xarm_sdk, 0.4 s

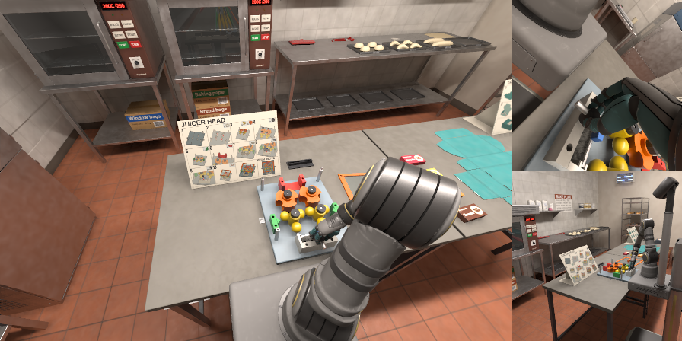R 242 -121 99, 0 0 -100, 6 100 0, 15, tips 12 26 105, 18 52 105, 3 54 105. Base. Head -12 47. Camera 17 142 713, 67 -14 -73, -20 -98 0
arm.set_servo_cartesian([241.9, -121.4, 98.8, 180.0, 0.1, 176.3])
arm.set_gripper_position(157)
arm.move_thumb(12.2, 25.7, 104.7)
arm.move_index(18.1, 52.5, 105.3)
arm.move_middle(3.3, 53.9, 104.9)
base.move(0.0, 0.0, 0.0)
head.move(-11.5, 46.9)

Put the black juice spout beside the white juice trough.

arm.set_servo_cartesian([241.8, -121.4, 96.3, 180.0, 0.2, 176.3])
arm.set_gripper_position(179)
arm.move_thumb(12.1, 24.2, 104.8)
arm.move_index(17.9, 53.9, 105.5)
arm.move_middle(3.3, 55.5, 105.2)
base.move(0.1, 0.1, 0.0)
